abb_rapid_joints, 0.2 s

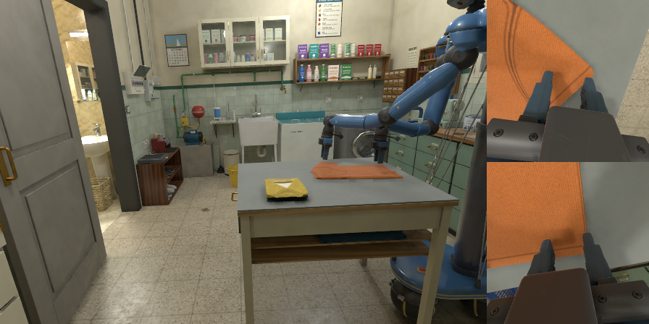R joints -42 4 101 0 -106 14, 362 40 858, 0 0 -100, 47 -88 0, 40. L joints -12 39 51 -4 -85 40, 661 106 868, 9 5 -99, 47 -88 0, 40. Torso joints 725. Base. Camera 249 1704 1298, 52 -81 -27, -85 -52 -5
T_ROB_R: MoveAbsJ [-42.3,4.3,101.5,0.0,-105.6,14.4], vmax, fine, tool0;
T_ROB_R: g_MoveTo 39.6;
T_ROB_L: MoveAbsJ [-12.1,38.7,50.9,-3.8,-85.1,40.1], vmax, fine, tool0;
T_ROB_L: g_MoveTo 39.6;
Set_torso [725.1];
Set_base [0.0,0.0,0.0];

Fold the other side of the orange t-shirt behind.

T_ROB_R: MoveAbsJ [-42.6,4.0,100.5,0.0,-104.4,14.5], vmax, fine, tool0;
T_ROB_L: MoveAbsJ [-12.3,38.8,48.6,-3.9,-82.9,40.7], vmax, fine, tool0;
